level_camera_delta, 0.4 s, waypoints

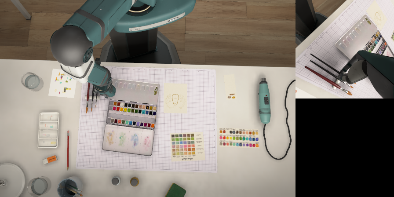R -219 1231 262, -65 76 -3, 75 64 -19, 0, tips 15 35 125, 16 53 126, 6 44 73. Camera 2021, 0 98 19, 100 0 0

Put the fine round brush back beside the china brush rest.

R500504499500500500500t500503499i499502499m500500501
